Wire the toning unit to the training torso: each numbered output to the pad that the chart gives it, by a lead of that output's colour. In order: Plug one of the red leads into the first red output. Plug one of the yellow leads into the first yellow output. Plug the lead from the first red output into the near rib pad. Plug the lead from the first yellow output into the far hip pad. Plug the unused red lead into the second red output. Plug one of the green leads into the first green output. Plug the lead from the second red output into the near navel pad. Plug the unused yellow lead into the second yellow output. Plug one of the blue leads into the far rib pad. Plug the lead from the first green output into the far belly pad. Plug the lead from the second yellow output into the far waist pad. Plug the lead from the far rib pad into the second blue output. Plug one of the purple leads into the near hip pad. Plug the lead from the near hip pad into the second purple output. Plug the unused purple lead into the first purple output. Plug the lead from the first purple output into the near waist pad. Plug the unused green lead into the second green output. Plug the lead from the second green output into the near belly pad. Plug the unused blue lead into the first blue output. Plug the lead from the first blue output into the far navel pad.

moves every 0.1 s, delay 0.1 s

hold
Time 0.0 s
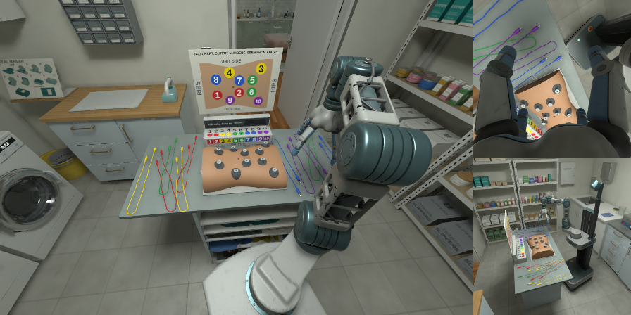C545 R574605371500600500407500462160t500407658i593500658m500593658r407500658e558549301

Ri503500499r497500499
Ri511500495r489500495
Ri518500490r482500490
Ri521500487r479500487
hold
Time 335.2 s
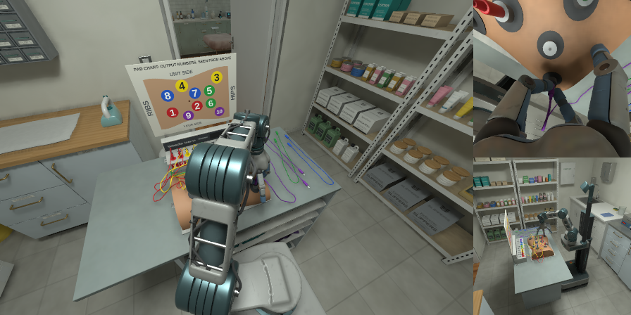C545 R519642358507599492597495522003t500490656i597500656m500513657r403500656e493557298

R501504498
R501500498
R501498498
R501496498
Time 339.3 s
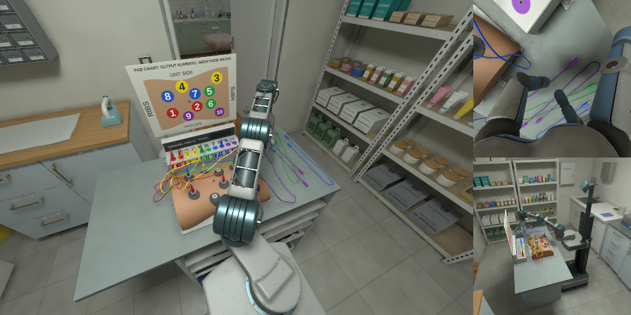C545 R534646436500600499593500537018t500481658i624500638m500519658r376500638e517588367

R506514528e518515523
R502506513e509510510
Re502507503
hold
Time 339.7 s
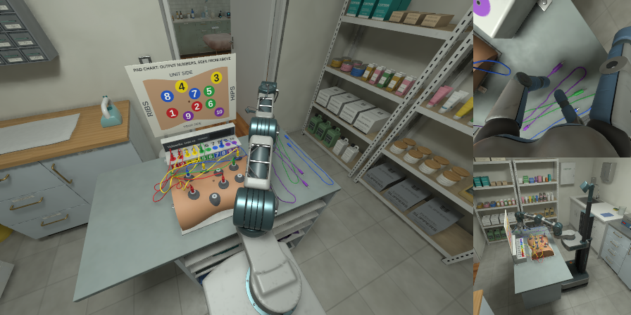C545 R536649443500600500593500538018t500481658i624500638m500519658r376500638e522591373

hold
hold
R498515506
R496530511
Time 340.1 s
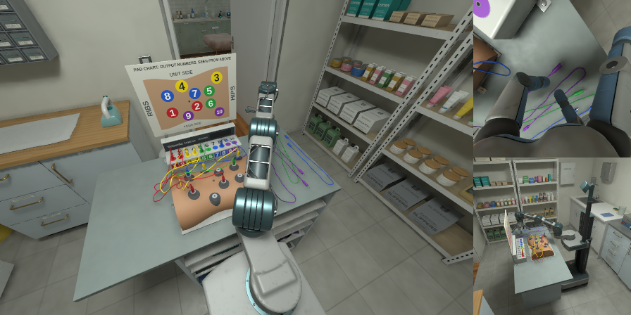C545 R536651445500600500593500538018t500481658i624500638m500519658r376500638e523593374

R496536512e506515509
R497531509
R498525505
R499521502
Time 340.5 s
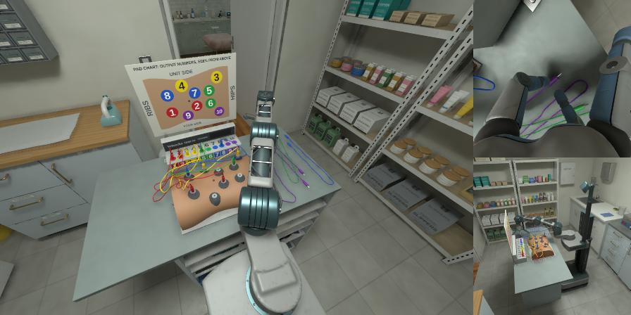C545 R534664448500600500593500537018t500481658i624500638m500519658r376500638e524599377

R500512501
R500503500
Rm500501500
hold
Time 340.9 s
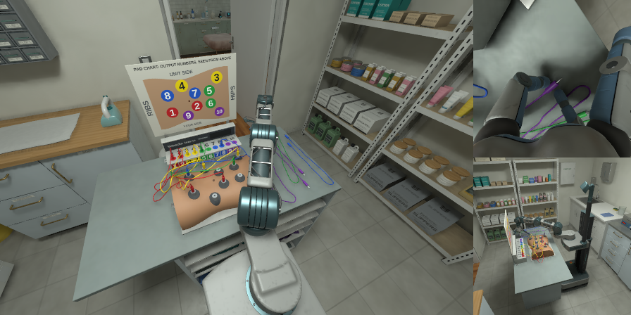C545 R534667449500600500593500537018t500481657i624500638m500519657r376500638e524599377

Rt500505500m500495500
R499502500m500495500
Rt500505500m500495500
Rt500505500m500495500
Rt500505500m500495500
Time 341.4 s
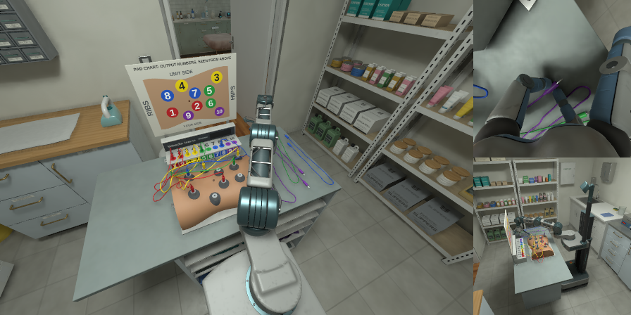C545 R534667449500600500593500538008t500486657i624500638m500514658r376500638e524599377

Rt500501499m500497499
Rt500502498i498500502m500495497r504500504
Ri496500504r506500505
Ri495500504r507500506
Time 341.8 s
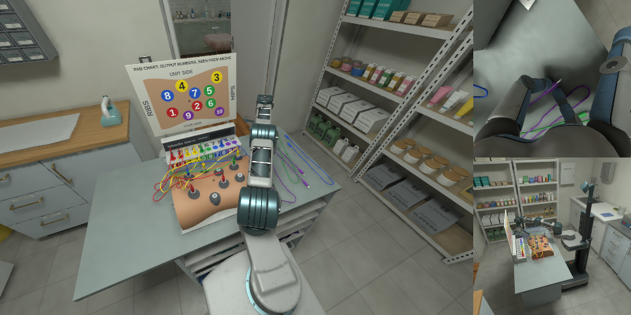C545 R534667449500600501593500537006t500487657i623500639m500513658r378500640e524599377

R499502499i496500504m500496498r506500505
R499498499i496500503r506500505
R500493499i495500503
R501483499i497500502r502500501
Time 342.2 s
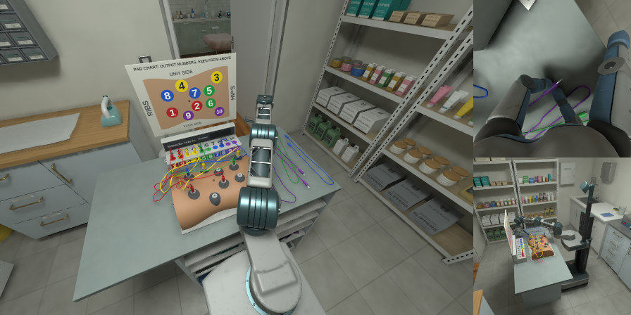C545 R534666448500600500593500538006t500487657i617500644m500513657r385500646e524599376

R505477497500503500500i495500503r499500499
R520483489500512500500
R536494479500521500500r502500501e508484486
R545500473500526500500e511487483
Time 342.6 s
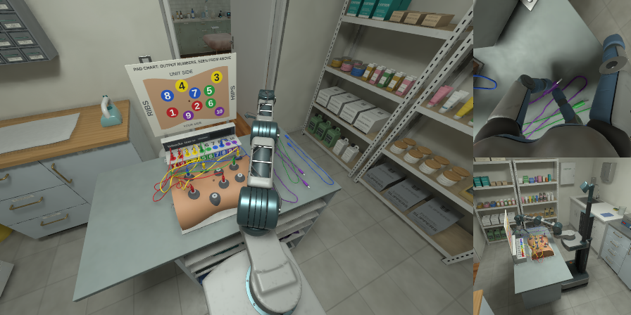C545 R540659445500600500596500526006t500487657i612500647m500513657r386500646e526593373

R545501473500527500500
R545501473499527500500
R546501474499527500500
R546501473499526500500
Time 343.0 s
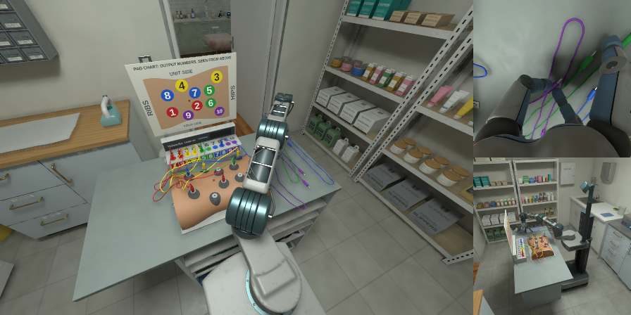C545 R559660434500600500599500486006t500487657i612500647m500513657r388500648e533589366

R546501474499526500500
R545501474498527500500
R546501474497527501500
R546501473497526502500e530504493
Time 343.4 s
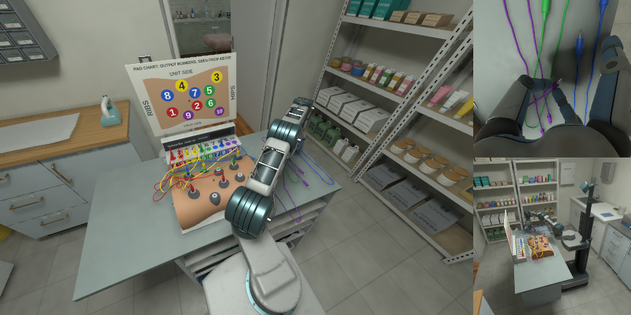C545 R579660422499600498586500449006t500487657i612500647m500513657r388500648e543587362

R546502473497526502500e531507493
R545502474498527502500
R545503475498526503500
R541505476498523503500
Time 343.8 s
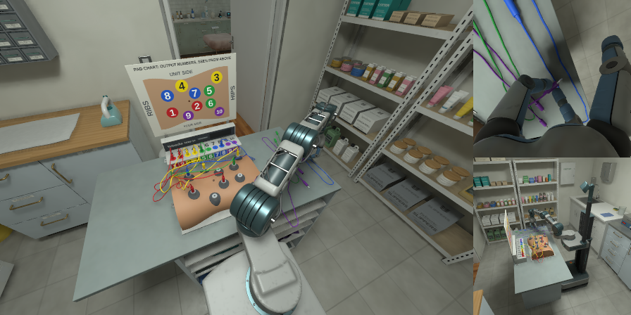C545 R598661411494600496559500419006t500487657i612500647m500513657r388500648e558590358

R535509481499519502500
R524512491500511501500
R515513500500504501500
R509509504
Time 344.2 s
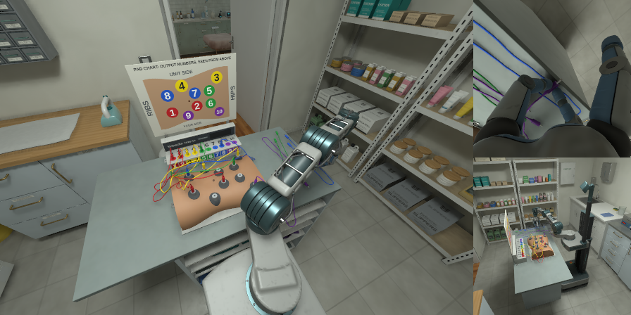C545 R611665405490599496539500408006t500487657i612500647m500513657r388500648e569592357

R507505503
R505502502
R504502502
R502503502
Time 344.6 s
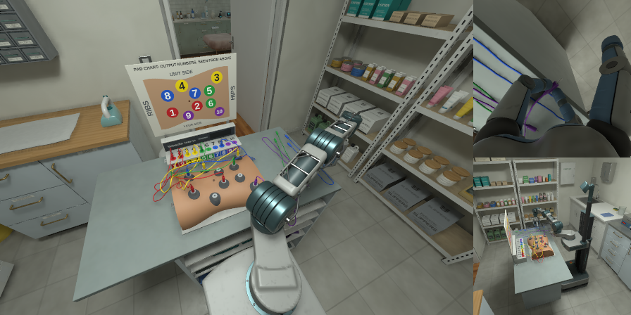C545 R614667406490599496539500408006t500487657i612500647m500513657r388500648e572594357

R501503501
R500503500
R499504500
R499505500
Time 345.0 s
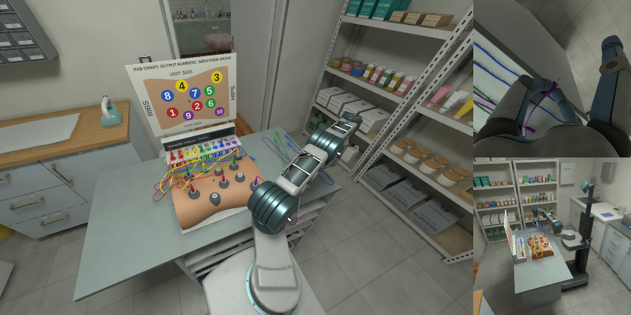C545 R615668406490599496539500408006t500487657i612500647m500513657r388500648e572594357

R499505500
R499505500
R498504500
R496503498
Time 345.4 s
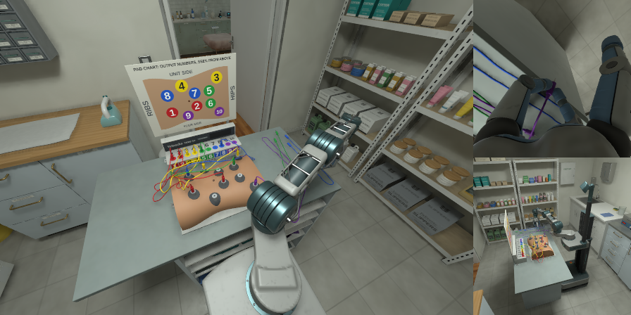C545 R614670406490599496539500408007t500487657i612500647m500513657r388500648e572595357

R493501497
hold
R494500498
R495500498
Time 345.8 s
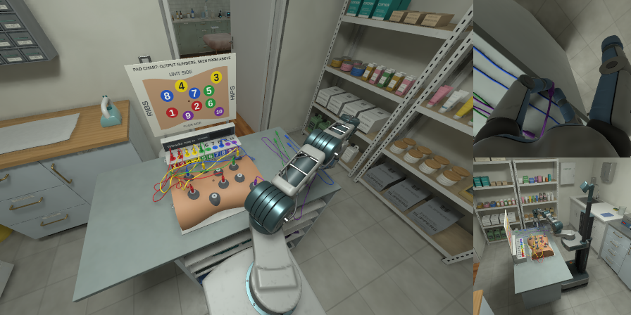C545 R613671406491600497538500408007t500487658i612500647m500513658r388500648e570594357

hold
Rt500505497i501500500m500493496r499500500
Rt500511494i499500501m500484491r500500501
R496499499t500517490i496500503m500475484r504500503
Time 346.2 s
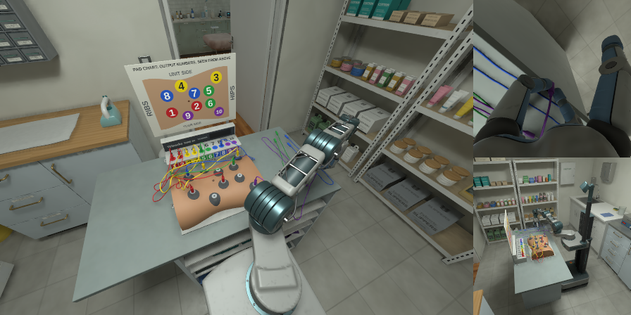C545 R613671405491600497538500408007t500487657i612500647m500513657r388500648e569594357

R502495501t500519488i493500505m500472481r503500502
R507488503i493500504
R506473503500500499500t500518490i493500504r503500502
R499459500501499499500t500512494i494500503m500479487r505500503
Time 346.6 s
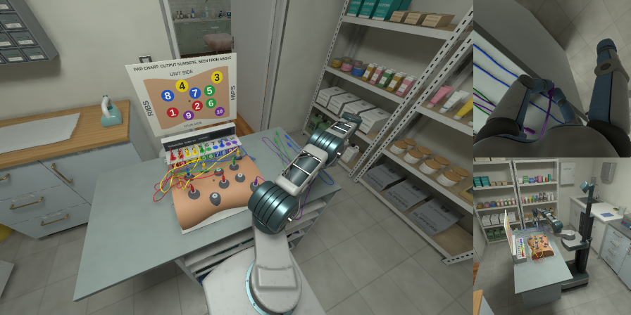C545 R616665406491599496539500408005t500489656i604500652m500512657r391500650e572593357

R484447496502498497500t500507497i493500503m500487493e482472491
R474442492502497496500t500508496m500486492
R466440492502495495500t500511494m500483490r503500501
R466441492502492496500t500513493m500480488r503500501
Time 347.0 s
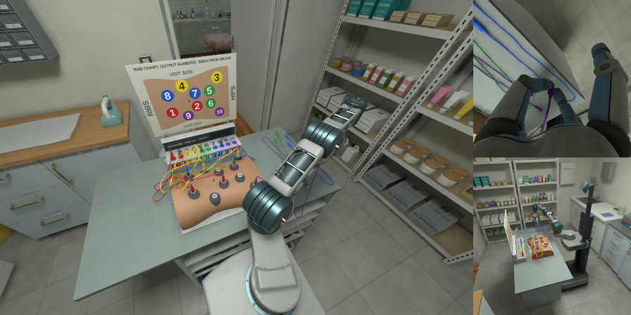C545 R606642404497600499543501410006t500488657i598500655m500513657r396500653e561580352

R466452495501482497500t500515492m500477486r503500502
R466464500500470498500t500516490m500475483r505500502
R467476504500463499500t500518489m500472481
R470483504500461500500r502500501
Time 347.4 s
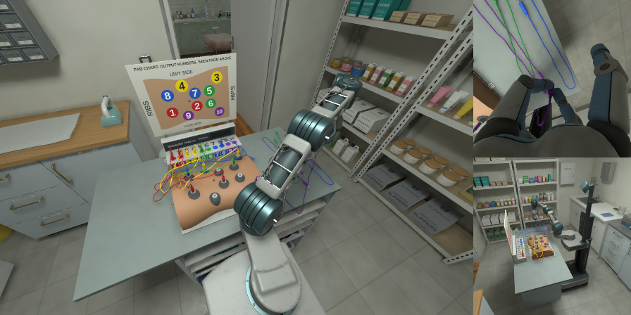C545 R592625404501600500574500433004t500489656i597500655m500512657r401500655e549569348

R473486504499460501500t500517490r502500501
R473486505499460501500
R472488505500461501500
R470490504500461501500e497488495
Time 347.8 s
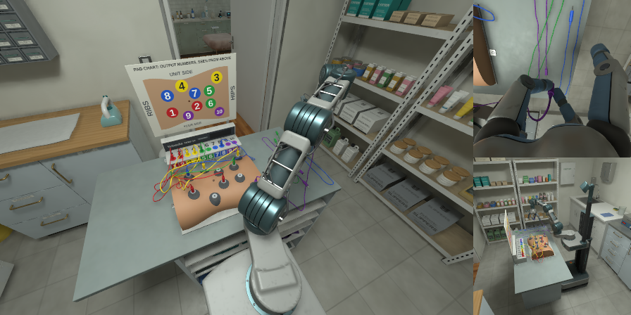C545 R580618406501600500599499486004t500489656i597500655m500512657r403500656e546563346

R468495506500461500500e497493499
R467500508500461501500e494499502
R464504509500461501500
R464504509499461501500
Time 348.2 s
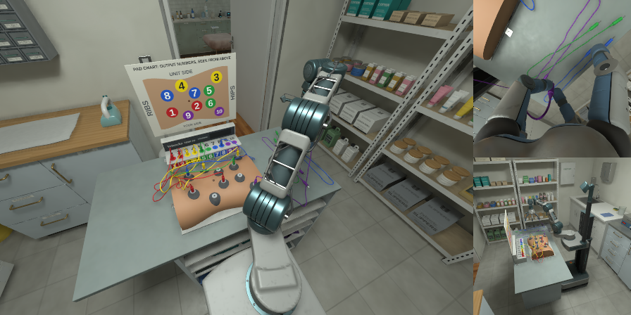C545 R566617409501600501590499543004t500489656i597500655m500512657r403500656e543561347

R464505510499461500500
R465505510500461500500
R460506512500461501500
R456508514500461501500
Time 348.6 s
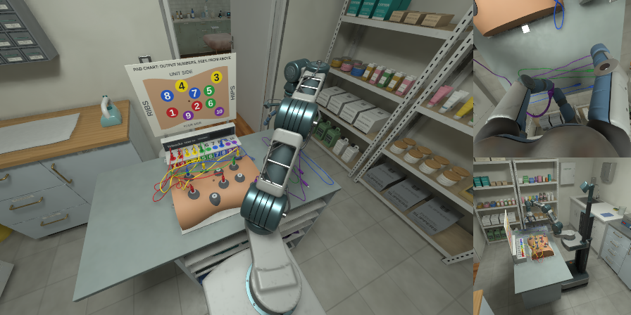C545 R550619414500600500551499586004t500489656i597500655m500512657r403500656e538563351

R454511516500462500500
R449513518500461500500
R447513519500461500500
R448513519500462501500
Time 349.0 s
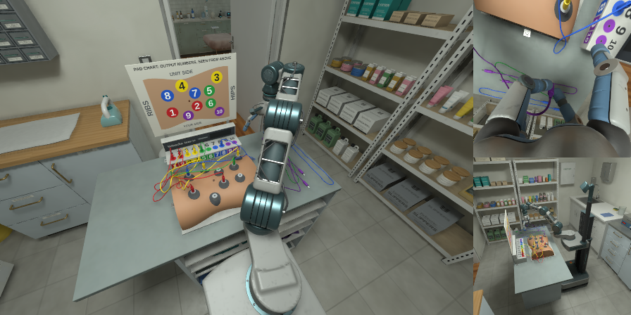C545 R529624422500600500494500600004t500489656i597500655m500512657r403500656e531568359

R448513519500462501500
R448513519500461500500
R449513519501462500500
R453513518501465500500
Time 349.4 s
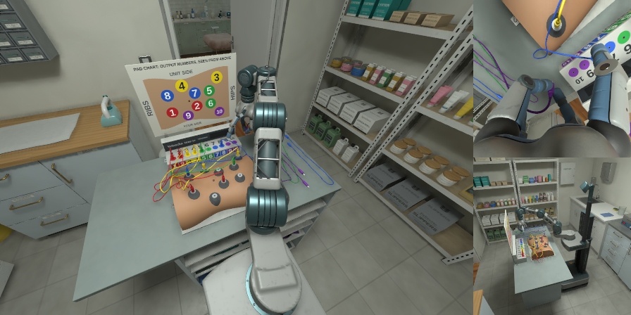C545 R506630429500600500441500581004t500489656i597500655m500512657r403500656e521574366

R467518513501475500500
R481523508501487500500
R493522503504495498500e503532519
R498517499508499496500t500515491m500475484e512533517
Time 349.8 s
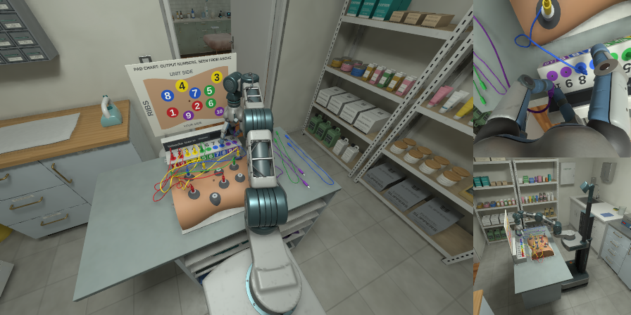C545 R496639433502600502422500563004t500489656i597500655m500512657r403500656e517584373

R500512497508500496500t500514492i499500501m500477486e513528510
R501507497t500516491i500500501m500475484
R500502498501501500500
Rt500510495i499500500m500483490r501500500
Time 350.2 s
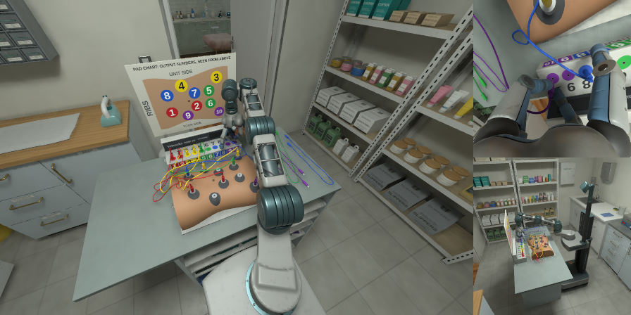C545 R496642432505599510423498563005t500489656i597500656m500512657r403500656e520592375

Rt500507496m500487493
R501500500499500500500
Rt500508496i501500500r499500500
hold
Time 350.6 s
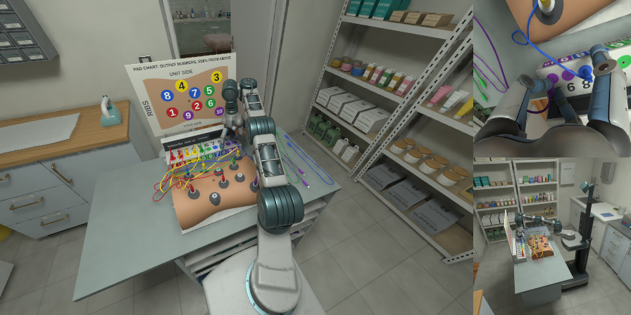C545 R496642432505599509423498563006t500488657i596500656m500513657r404500656e520591375

R500501500
R500504499499500500500
R499506499498500499500
R500505500
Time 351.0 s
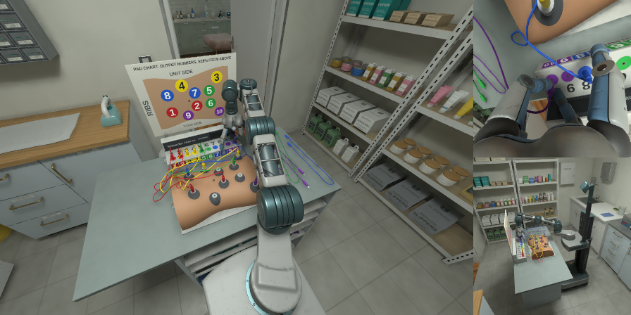C545 R496643432506600508423500563006t500488657i597500656m500513657r403500656e520592375

R500504500
R501503500e505503499
R500502500e504503499
Rt500510495m500485492e501502500
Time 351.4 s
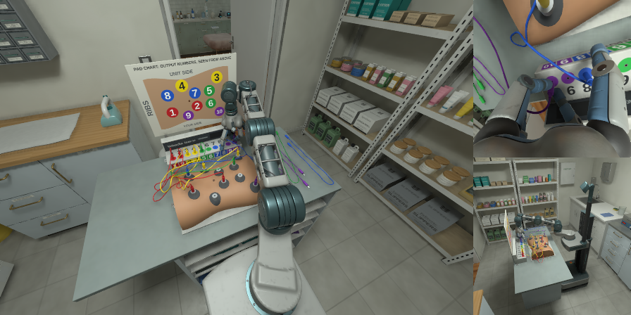C545 R496645432506600507423500564006t500488657i597500656m500512657r403500656e520593376

Rt500513493m500482489
Rt500514492m500479487
Rt500516491m500476485
Rt500517490m500474483
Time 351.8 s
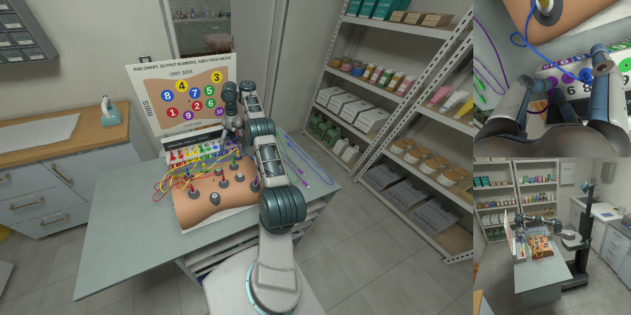C545 R496645432506600507423500563005t500488656i597500656m500512657r403500656e520593376

R500502500t500518489m500473482
hold
R500503500
hold
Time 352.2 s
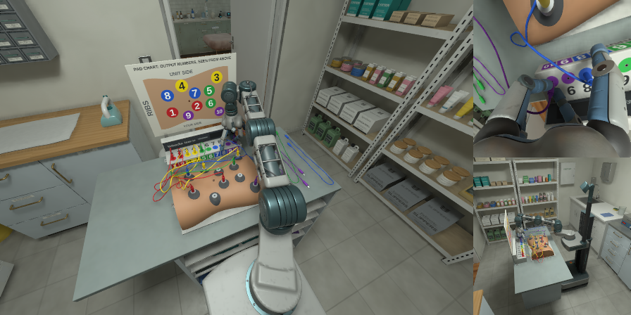C545 R496645432506600508423500563004t500489656i597500656m500512657r403500656e521593376

hold
R500500500e503500498
R500498500e503497497
R500495500e502495497
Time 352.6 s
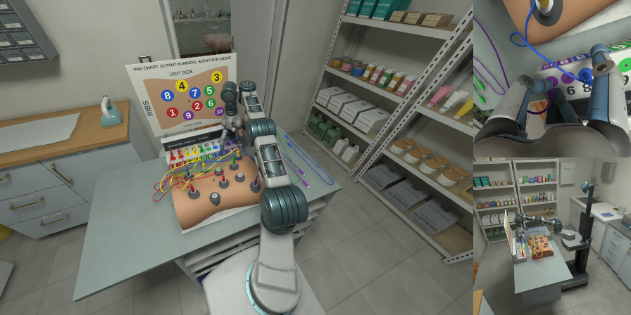C545 R496644432506600507423500563004t500489656i597500656m500512657r403500656e521593375

R499492500t500513493i499500500m500480488r501500500e501494497
R500494500t500507497m500488494
hold
Rt500508496
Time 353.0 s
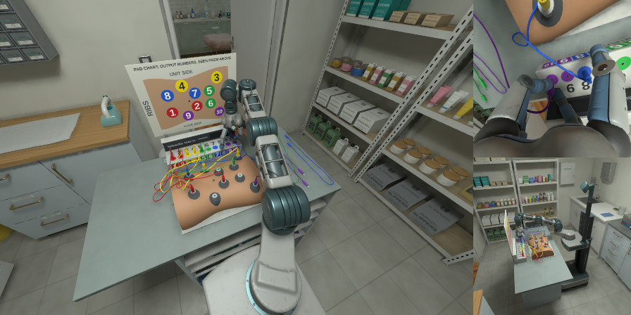C545 R496642432506600507423500563006t500488657i596500656m500513657r404500656e522592374

Rm500487493r499500500
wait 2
R500503501502500500500
R500505500504500501500
R500505500504500501500
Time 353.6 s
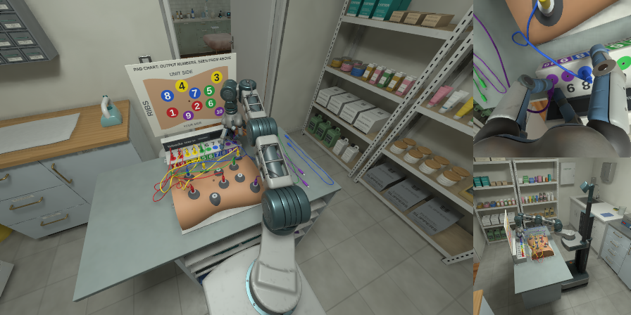C545 R496643432506599509423499563006t500488657i596500656m500513657r403500656e523594374

R500504500e505509498
R499503500e503506498
R500503499e502502498
Re502502498
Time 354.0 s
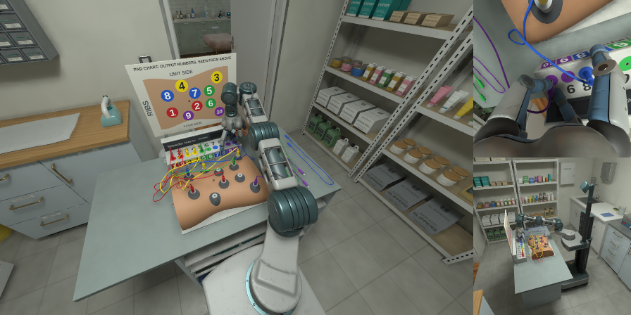C545 R496645432505599512423496563006t500488657i596500656m500513657r403500656e524597374

hold
hold
hold
hold
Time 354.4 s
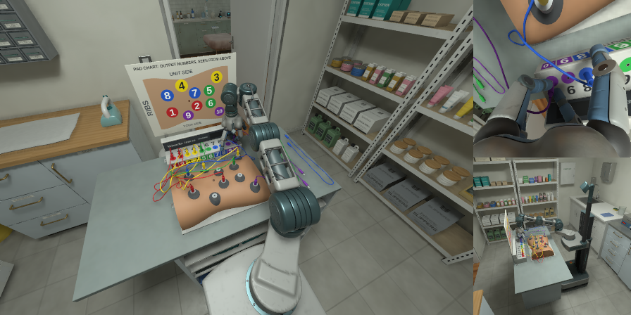C545 R496645432505599512423497563006t500488657i596500656m500513657r403500656e524597373

R501502500t500509495i501500500m500486492
R501505501t500510494m500484491
R501506501t500511494m500482490
R501507501t500513492m500479487
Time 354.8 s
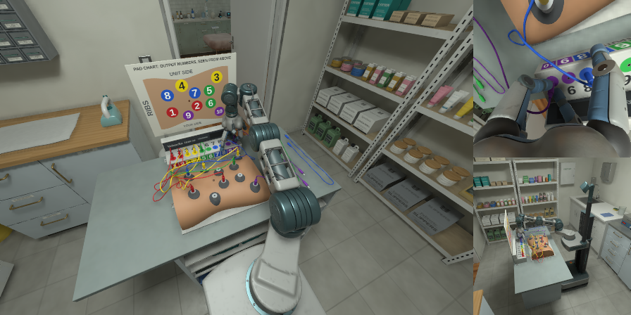C545 R496646433505599512423496563005t500488656i597500656m500513657r403500656e525598374

R501509501t500515491m500475484
R500509501t500518489m500472481
R500509500499500499500t500519488m500469478
R501511501t500521486m500467475
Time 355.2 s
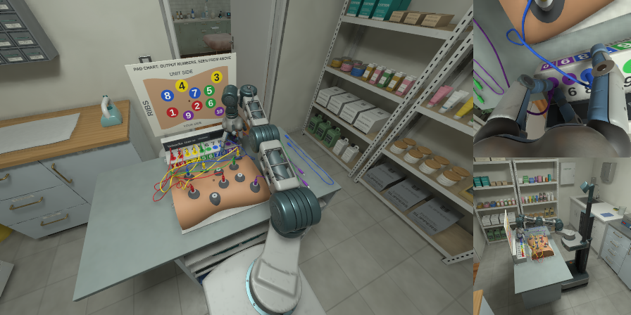C545 R496647433505599512423496563004t500489655i597500656m500512657r403500656e524600374

R501512501t500521487
R501513501
R501513501
hold
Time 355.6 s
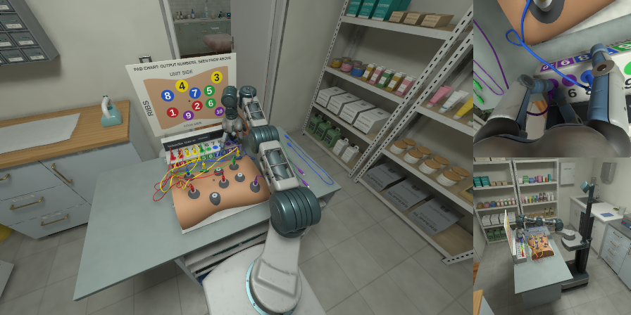C545 R496649433506599512423497563003t500489655i597500656m500512656r403500656e524601375

R501506502
R501502502
R501500501
R501498501
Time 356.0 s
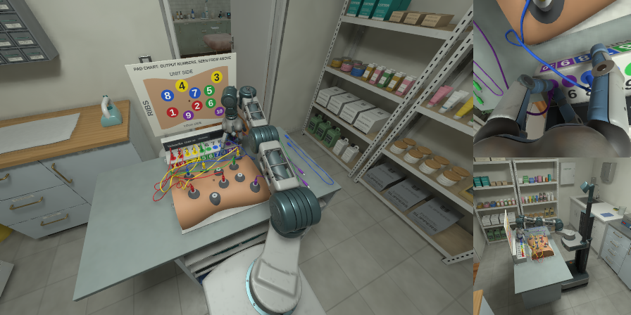C545 R496648433506599512423497563003t500489656i597500656m500512656r403500656e524600374

hold
hold
R500500500
hold
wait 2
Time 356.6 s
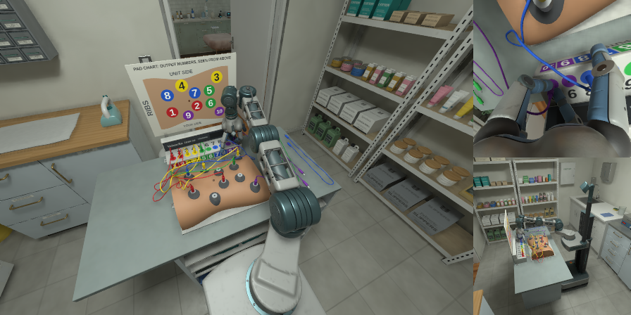C545 R496648432506599511423497563005t500488656i597500656m500513657r403500656e524600374

Rt500518489m500471481
Rt500508496m500487493
Rt500499500m500501500
Rt500497500m500503500
Rt500497499m500503499
hold
Rt500499500
Rt500498501i509500495m500502500r491500495
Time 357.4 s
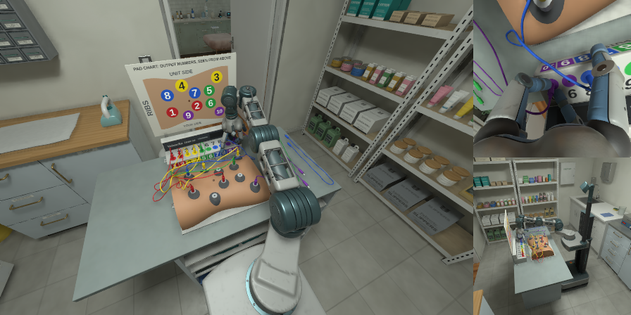C545 R496648432506599511423497563011t500485655i597500656m500516656r403500656e524600374

R500499500t500497501i515500491m500502501r485500491
R501486500t500497501i515500491m500502501r480500487
R502469501t500498501i514500490m500502501r484500489
R506457498i512500491r488500491
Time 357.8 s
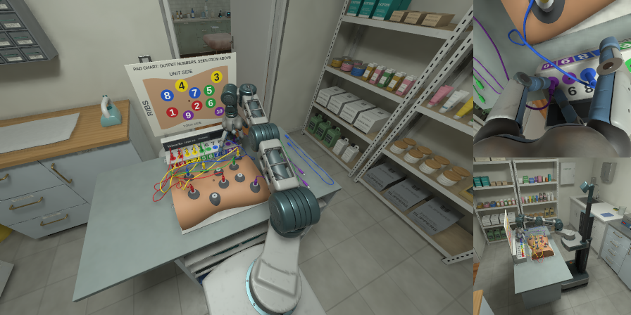C545 R496642433506599511423497563017t500482657i613500647m500518657r384500645e524594373

R512454494499500501500t500499501i510500492r493500494
R528461486496498502500r496500496
R546473478493495503500i504500497
R557484473492489503500r498500499
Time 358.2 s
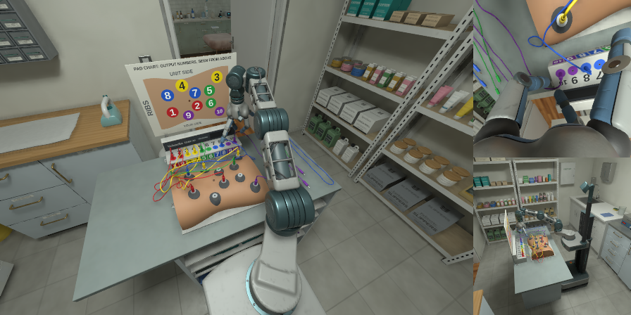C545 R508626427503600506421499561018t500481658i623500639m500519657r377500639e531574365

R559490471493482502500
R558493470496478501500
R557495470498478500500e542490477
R550496475499481500500e538493477
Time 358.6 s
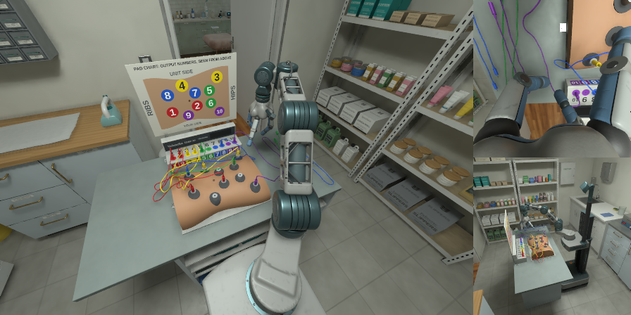C545 R532622414500600501406500535018t500481658i624500638m500519657r376500638e548566354

R537497480499485500500e528495480
R519499489499492500500e515497488
R507501496
hold
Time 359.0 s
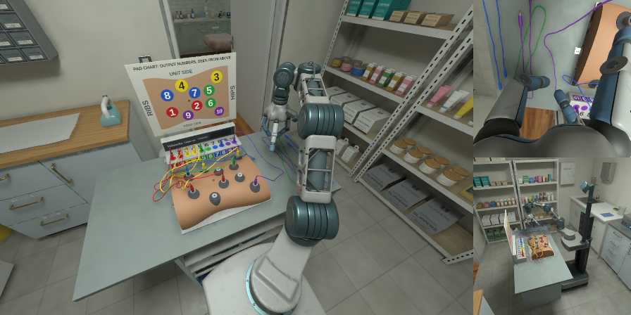C545 R543621409500600500402500522018t500481658i624500638m500519657r376500638e555565349

R500500500
R501500499500499500500
R509506493500495500500
R521515485500490500500e525514491
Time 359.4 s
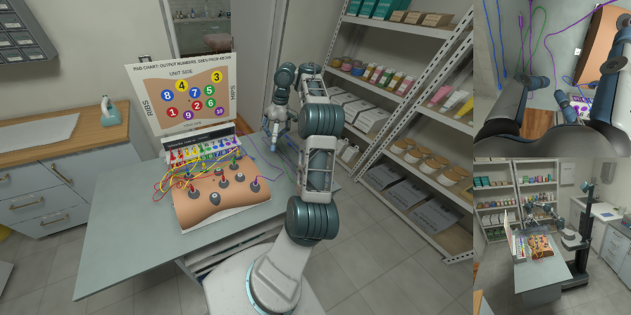C545 R544622408500600500402500519018t500481658i624500638m500519657r376500638e557566348

R534522475500485500500e535521482
R541527467500481500500e538528472
R542531465500478501500e536531467
R543532464499478501500e531530466
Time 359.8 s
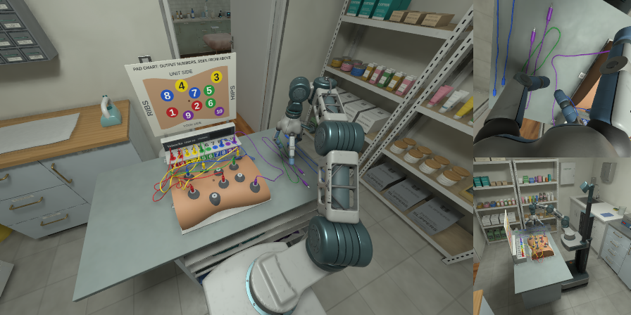C545 R560633396501600501400501492018t500481658i624500638m500519657r376500638e572578338

R544531465499479500500e526530463
R543530466500479500500
R536524471500482500500
R528519479500487500500
